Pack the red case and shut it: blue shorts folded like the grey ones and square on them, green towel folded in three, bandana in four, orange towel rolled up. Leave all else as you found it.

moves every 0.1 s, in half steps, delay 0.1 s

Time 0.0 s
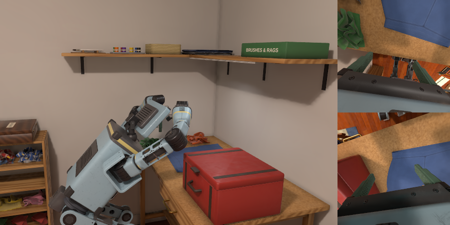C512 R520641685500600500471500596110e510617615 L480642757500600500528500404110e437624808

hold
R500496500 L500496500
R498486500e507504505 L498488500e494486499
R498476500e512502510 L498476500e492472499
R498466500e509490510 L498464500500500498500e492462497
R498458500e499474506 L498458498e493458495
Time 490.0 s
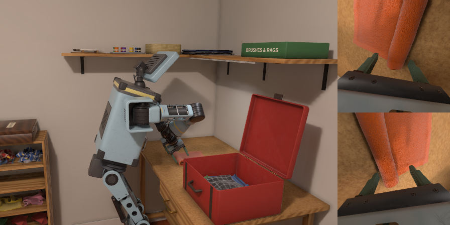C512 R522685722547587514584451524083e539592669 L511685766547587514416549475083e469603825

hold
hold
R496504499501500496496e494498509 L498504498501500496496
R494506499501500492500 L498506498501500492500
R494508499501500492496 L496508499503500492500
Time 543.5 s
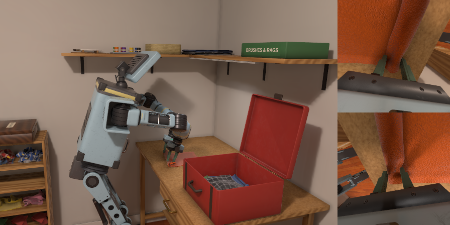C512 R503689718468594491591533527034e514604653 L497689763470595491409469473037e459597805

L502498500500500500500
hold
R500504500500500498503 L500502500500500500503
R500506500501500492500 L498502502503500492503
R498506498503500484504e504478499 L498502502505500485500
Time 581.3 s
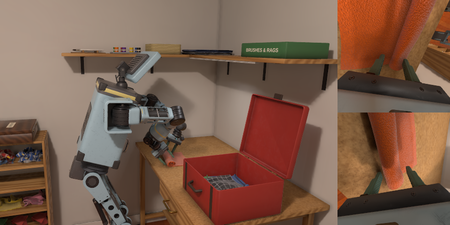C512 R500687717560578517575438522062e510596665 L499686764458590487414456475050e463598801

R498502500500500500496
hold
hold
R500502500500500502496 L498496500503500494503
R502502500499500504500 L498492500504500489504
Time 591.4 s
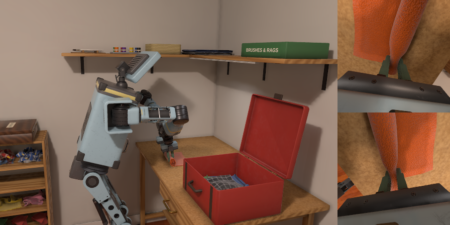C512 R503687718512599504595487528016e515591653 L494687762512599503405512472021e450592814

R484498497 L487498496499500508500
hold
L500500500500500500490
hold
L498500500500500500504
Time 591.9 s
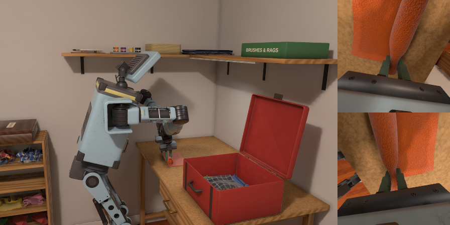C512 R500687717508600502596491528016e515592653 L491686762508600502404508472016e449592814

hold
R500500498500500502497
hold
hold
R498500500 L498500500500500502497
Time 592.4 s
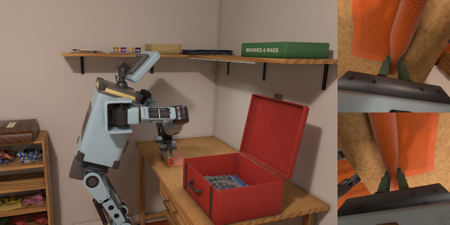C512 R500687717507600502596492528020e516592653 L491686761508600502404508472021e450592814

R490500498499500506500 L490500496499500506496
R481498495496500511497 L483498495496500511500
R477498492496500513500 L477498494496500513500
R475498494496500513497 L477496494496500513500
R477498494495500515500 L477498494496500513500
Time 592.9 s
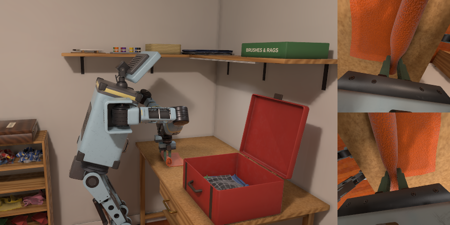C512 R496686716499600500596500528018e516593652 L487686760499600500404499472019e449591814

R479498494495498515500 L481498495497500516500
R489500496494498521500 L488500498496500522500
R498500500493500527500 L498500500494500525500
R502498500493500529500 L504500501491500529500
R502498500491500527500 L504500501491500529500
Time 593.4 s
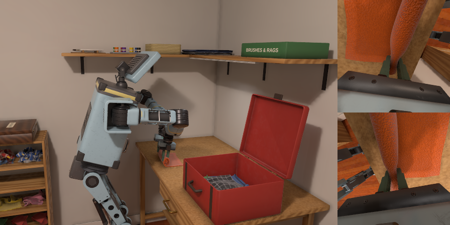C512 R493686715480598495594521528018e516598650 L484686759480598495406480472018e452593812

R502498500491500527500 L504498501491500527500
R502498502493500529500 L504498501493500527500e524510478
R508500501491500529500 L508500503493500527500
R512504502491500527500 L510504504493500527500
R510504504493500527500 L510506504491500527500
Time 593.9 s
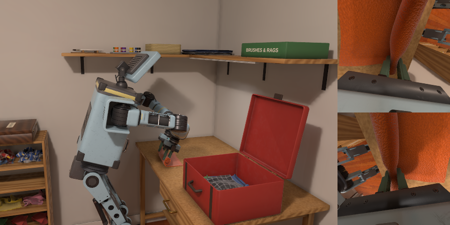C512 R494686715455588487585547525018e513607653 L486685760456589487415454475018e459597806

R510502504493500527500 L511504504491500527500
R511502504491500527500 L511502504493500527500
R511504504491500527500 L512504502493500527500
R510504502494500525500 L512504502494500525500
R510502502494500523500 L510502504494502523500
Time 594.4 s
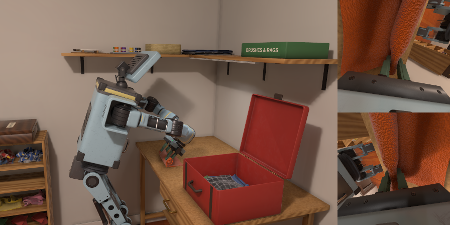C512 R497687716434573481570568520018e505616663 L489686761434573481430432479018e466606796

R508500501495500517500 L508500503495502517500
hold
R500500500
hold
hold
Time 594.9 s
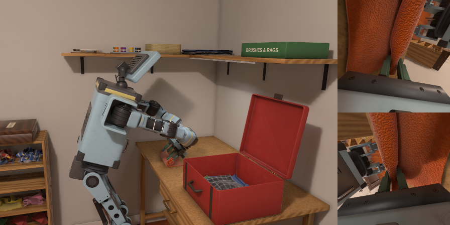C512 R499687717427566479563575519018e500619670 L490686761427566479437425482018e468609791

hold
L500500500
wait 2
R504500501501500494505 L504500501501500494505e501486508
R508500501502500486510 L506500501504498487510e497478516
R508500501505500485500 L508500503505500485500
R508500503505500485505 L508498503505500485505
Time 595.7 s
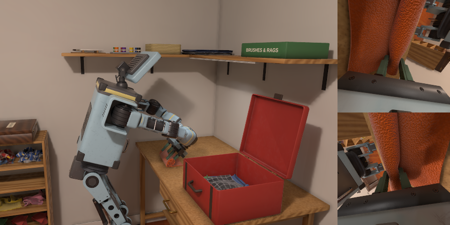C512 R500687717432571480568571520028e504616665 L491686761432571480432429480028e467606794

R508502501505500485500 L506502501504500487500
R508498501505500485506 L508500501503500484506
R508498501504500487500 L508498501503500484500
R508500501504500487504 L508498503504500487503
R510500504504500487500 L511500504504500489500
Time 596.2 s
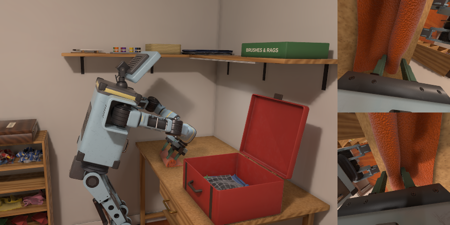C512 R502687717443580483577559523043e509612660 L493686762443580483423441478042e465602798

R513498504504500489504 L513500504504500489504
R515500505502500490500 L515498505502500490500
R515500505502500490503 L515498505502500490504
R515498505504500490500 L513500504504500490500
R513498504504500490504 L514500502504500490503
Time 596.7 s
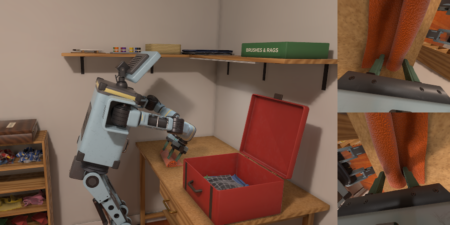C512 R506687719452587486583550524050e510609659 L497686763451586486417450476050e464600800

R513500504502500490500 L516500503502500490500
R513500504501500492500 L513498504502500490500e502486502
R508498503503500494500 L510498504e502488502
Re504490499
R502500498
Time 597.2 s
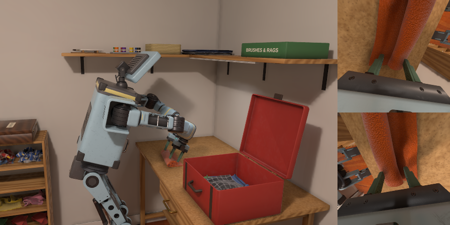C512 R508687720458590488586544526054e511607658 L500686764458590488414456475054e464598800

hold
hold
hold
R500496500501500494503
R498492500502500488506
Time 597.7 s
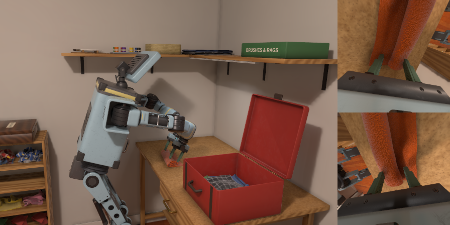C512 R509686719459590488587543526054e511605658 L500686764458590488414456475054e464598800

R498490500502500486500
R498490500504500489503
R496490499504500489500
R498490498504500487503
R498490500504500487500
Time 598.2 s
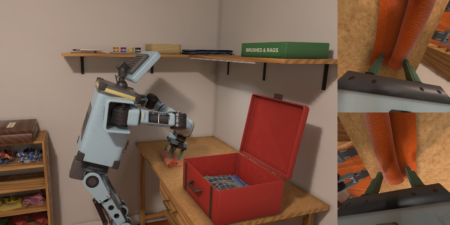C512 R508684719470595491591531527066e514600654 L500686764458590488414456475054e464598800

R498490500502502486504
R494496497505500483500
R492500497506500479504
R490502496506500479500
R490500496506500477503
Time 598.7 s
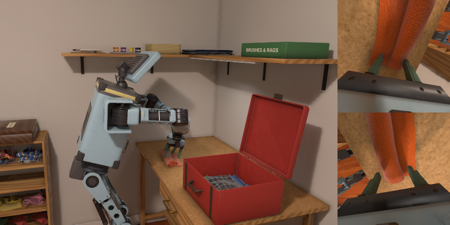C512 R506682719486599496595514528074e516593652 L500686764458590488414456475054e464598800

R492500497508500477500
R492500497508500477504
R493500495506500477500
R493500495506500477504
R492498497506500477500
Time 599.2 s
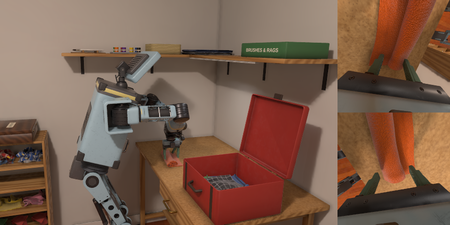C512 R504682717508600503596491528085e516586652 L500686764458590488414456475054e464598800

R490498496506500477500e493480519
R494502497506500477500e492484521
R496506499506500479500
R498506500506500479500 L500500500
R498506500506500477500
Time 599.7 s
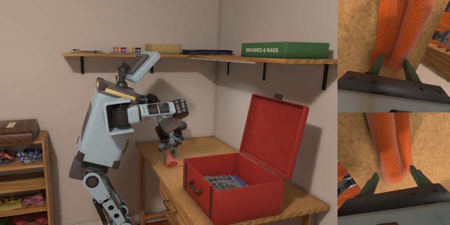C512 R502683717529595509591470527085e514584658 L500686764458590488414456475054e464598800

R496508499506500477500
R496506499506500477500
R498506498506500479500
R496506499506500479496e491524515
R498506500504500487500
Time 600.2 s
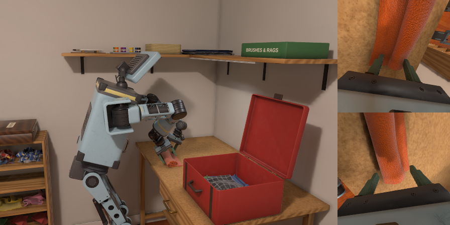C512 R501685716549586514583449524085e511588663 L500686764458590488414456475054e464598800

R500506500503500494496
R502508500501500496500
R502508502500500498496
R502508500500500498500e503514496
R502506498500500498496e503520492
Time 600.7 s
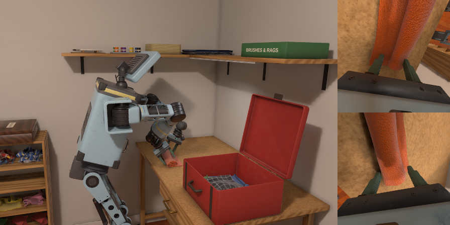C512 R501687717553583516580444523073e511591664 L500686764458590488414456475054e464598800

Re503514494
R502500502500500500496
hold
hold
hold
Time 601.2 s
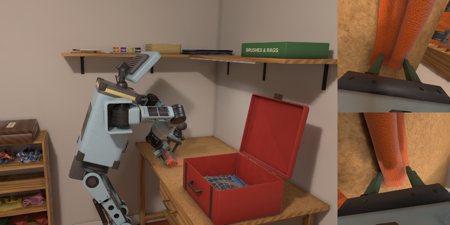C512 R502687717554583516579444523065e511593663 L500686764458590488414456475054e464598800

hold
R500500500500500502496 L498496500503500494503
R500502500499500504500 L498492500504500489505
R502502500499500504500 L498490500504500487500
R502502498497500504497 L498490500502500488500
R500502498497500504500 L498488500502500488500
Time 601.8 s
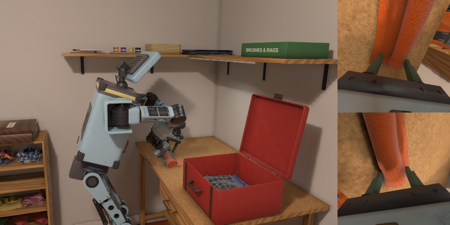C512 R502688717552584515581446523058e512593662 L500684764465593490411464474059e461595804

R500502500499500504497 L498490500504500489504
R502502500499500506500 L498490500504500489500
R502502500499500506500 L498490500504500487505
L494496497505500483500
L491500494506500479504
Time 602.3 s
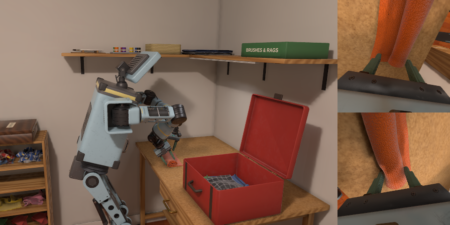C512 R502688716548586514583450524055e512592661 L499682764477597494407476473068e458590808

L491500492506500477500e484482513
L491500492506500477504e486482512
L491500492506500477500
L489502492506500477504
L491498492506500477500
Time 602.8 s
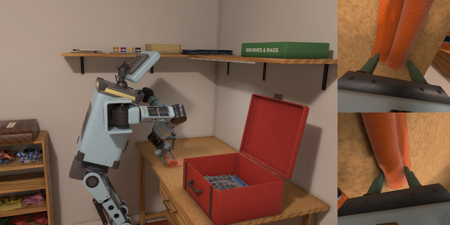C512 R502688716548587514583450524055e512592661 L496682762499600500404499472080e453587811

L489500492506500477504
L489500492508500477500e486514510
L491500492508500477500e482526513
L493504495506500477500
L494506499506500477500
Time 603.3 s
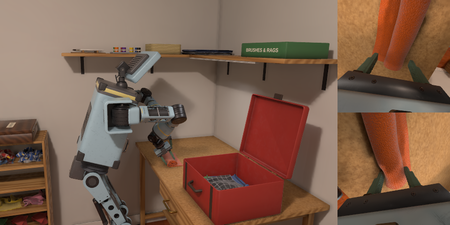C512 R502688717548586514583450524055e512592661 L494682760522597507406523473084e449591814

L496506499506500477500
L496508499506500477500
L496508497506500477500
L496506499508500477500
L496506499508500477500
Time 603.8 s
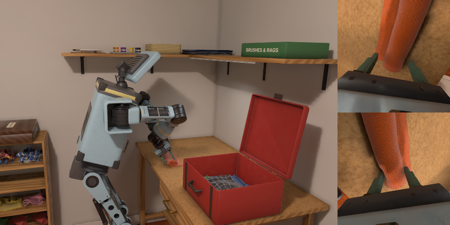C512 R502688717548586514583450524055e512592661 L493684759543590512414545475084e446598815

L496506497506500479496
L498506498505500485500
L500506500504500490500
L502508500501500492496
L502508502501500492500
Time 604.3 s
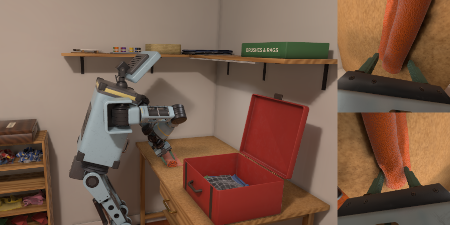C512 R502688717548586514583450524055e512592661 L492685759556581516422558477076e445604815

L500508502501500494496
L500506500501500494500
L502506500501500496496
L502506500
L502504500500500500496
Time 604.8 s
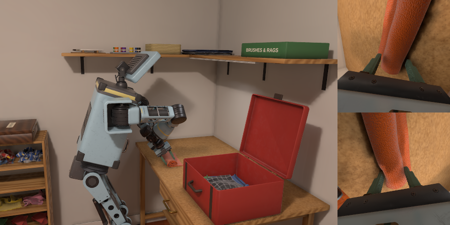C512 R502688717548586514583450524055e512592661 L492686759560578517425562478067e445606815

hold
R500500500500500500497 L502502500500500500496
R502500500500500500508 L504502501500500498500
R504500501500500500497 L504502501500500498496
R504502501500500498500 L504504501
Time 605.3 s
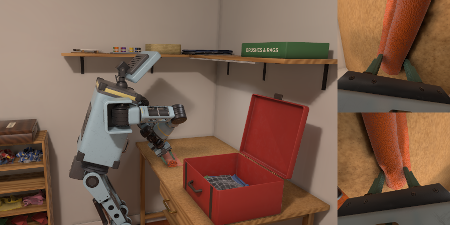C512 R502688717548586514583450524053e512592661 L493687759560578518425562478055e445606815

R504502501500500500500 L504502501500500500496
R504502501499500508500 L506504501499500508500
R508500501496500513497 L508502501495500517496
R508500501495500517508 L508502503494500521500
R506500503495500517500 L508500503494500521496
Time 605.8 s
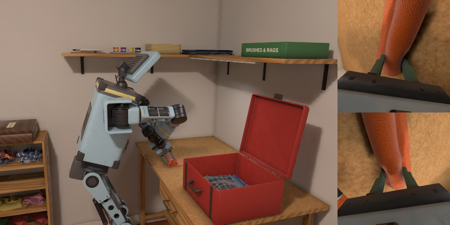C512 R504688717543590512586456525046e513591658 L494688759553583516420555477047e446603815

R506500503495500517500 L508500501492500521500
R506500501495500519496 L508500501492500523496
R506502501495500519500 L508502503494500523500
R506502501495500517500 L506502501494500521500
R506500501495500519500 L506502501494500523500
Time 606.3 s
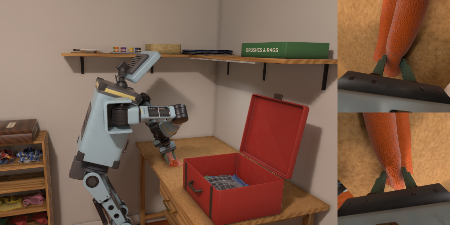C512 R505689718526596508592473527043e515591655 L496688760534593510410536474039e449597814

R506500501494500521500 L508502503494500525500
R506502501494500521500 L508502503492500525500
R506500501494500521497e501506496 L506502503492500525500
R506500501494500521509 L506500503494500525500
R506498503494500521500 L506500503494500525500
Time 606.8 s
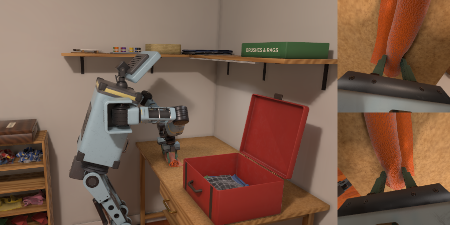C512 R507688718507600502596493528041e515593652 L498688761512599503405512472039e453593811

R504500501494500521497 L506500501494500525500
R506498501494500521500 L506498501494500525500
R504500501492500521500 L506500501492500525500
R504498503495500519500 L506500501492500523500
R502500502498500512500 L504500503495500515500
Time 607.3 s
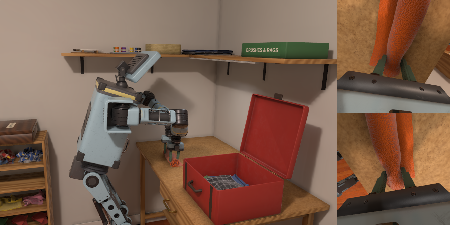C512 R508688718487599496595514528039e515598652 L499688761487599496405487472039e457595807

R502500500499500504500 L500500500
hold
L500500500
R500502500500500498503 L500502500500500498503e504492499
R500502500501500492500 L500502500503500492500e499490504
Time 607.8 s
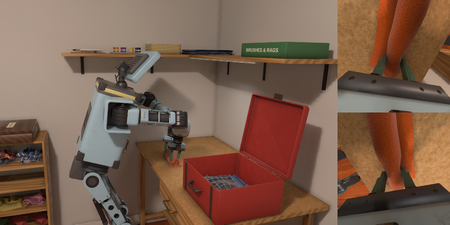C512 R508688718483599496595517528039e515599652 L499687761483598495406482472039e458594807

R500504500503500484504 L498502500505500485500e492492509
R500502500505500481500 L498502500505500481500
R498504500505500481500 L498504500505500481500
R500504500505500483500 L498504500505500483500
R500502500505500483500 L500504500505500483500
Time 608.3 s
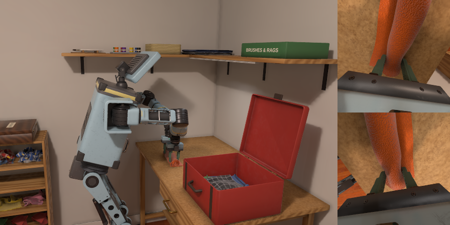C512 R508689718498600499596502528045e516595652 L499688761498600499404498472042e456593809

R500504500505500481500 L500504500505500481503
R500504500505500481500 L498506500505500481500
R500504500505500481500 L498506500505500481500
R500506500505500481503 L500504500505500481497
R500506500505500481500e495490515 L500504500505500481500
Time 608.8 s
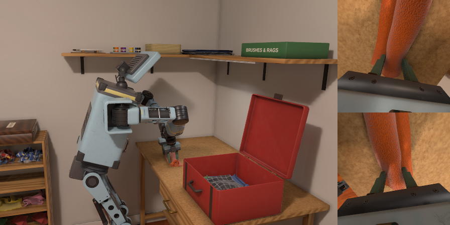C512 R508690718516599505595484528045e515591654 L499689761516599505405517472045e453594811

R502504500505500483496 L500504500505500481506
R502502500504500489496 L502504502504500487506
R506502499501500494496 L504502503503500494506
R506502501498500498496 L506502503500500498506
R506500501500500500496 L508502503500500500506
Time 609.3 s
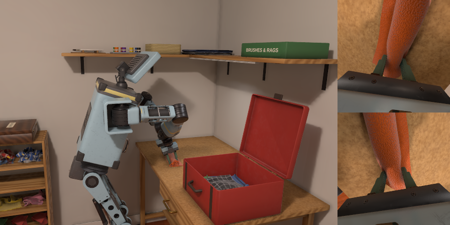C512 R508690718526596508592473527038e514590656 L499689761528596508408529473036e451596813

R504498501499500504496 L505502505499500504506
R504498501499500506496 L506498503499500508500
R506498501497500508496 L508498503498500510506
R504498501497500508500 L506498503498500510500e512486492
R502498500499500506496 L504498503499500508506
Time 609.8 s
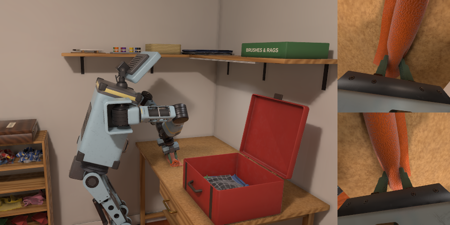C512 R509689719522597506594478527031e515590655 L500689761522597506407523473030e453594812

R500498500499500504500
R498500500499500504496 L502500502499500504506
L500500502
R500500500500500500496 L500502502500500502506
L500502502
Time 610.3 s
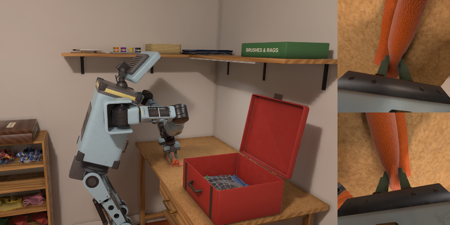C512 R509689719518598506594481527024e515590654 L500688761518598505406519472025e453593811

R500500500498500500496 L500502502502500500506
hold
L500502502500500500506
hold
R498500500500500502496
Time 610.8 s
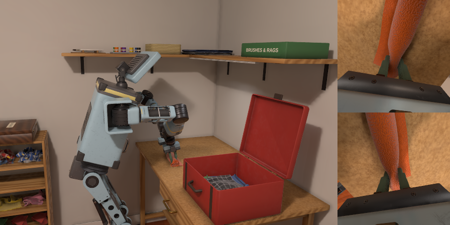C512 R509689719519598505594481527023e515590655 L500688761519598505406519472023e453593811

R490496496499500506500 L490498498499500506500
R481492495498500510500 L481494495498500510500
R477488494496498510500 L475490494498500512500
R475488494496498510500 L475490494498500512500
R475492494498500512500 L477492494496500511500
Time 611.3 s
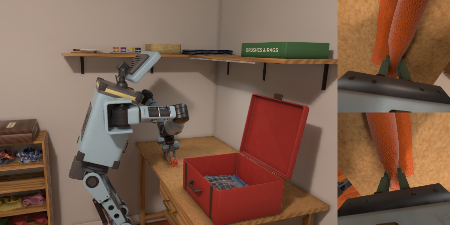C512 R505687717512599503595487528022e515589653 L496686760512599504405513472023e452591812

R475498492496500513500 L475496494496500513500
R477500492496500513500 L475498494498500514506
R475498494496500513500 L477498492498500512500
R475498494496500511500e500500498 L477498492496500511500
R475500492496500511500e500500498 L475498494496500513500
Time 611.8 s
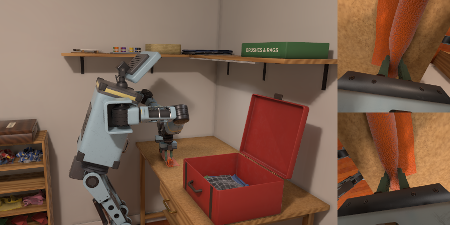C512 R498686715500600500596500528022e516590652 L489685758501600501404501472023e452591812

R475500494498500514500 L475498494496500513500
R477498494498500514500 L479498494496500513500
R487498496495500519500 L488500498495500519500
R496500499492498525506 L498500500494500525500e516500487
R502500500491498529500 L504500501493500527500
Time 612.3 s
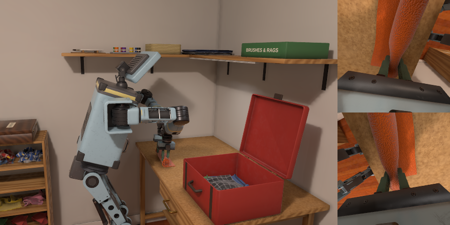C512 R493685714485599496595515527022e516594651 L484685757485599496405484472022e453591811

R504498501493500529500 L506500501493500527500
R504498499493500527500 L504500501493500527500
R504498501493500527500 L504498501491500527500
R506500501491500527500 L506500503491500527500
R510504504491500527500 L510504504493500527500
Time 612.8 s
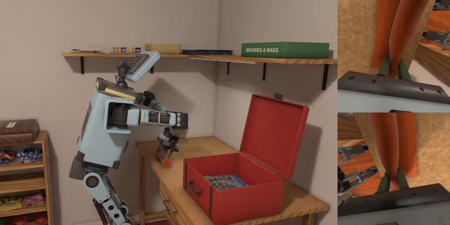C512 R494685714460591489587542525020e515603651 L485685757460591488413458475022e458596806

R511504504491500527500 L511504504493500527500
R511504504493500527500 L511504504493500527500
R512504502493500527500 L511504504493500527500e529526462
R510504502494498525500 L511504504493500527500e529526458
R510502504492498525500 L511504504494500525500
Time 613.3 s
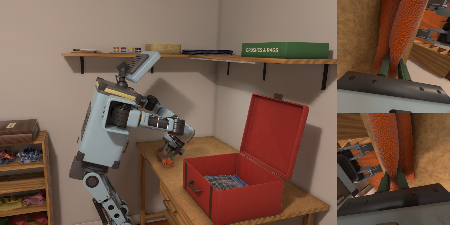C512 R497686715438576482573565521020e509613659 L488686758438576482427435478022e466603797

R511502504492500523500 L512504502494500523500
R506502503495500517500 L506502501495500515500
R502500500
hold
hold
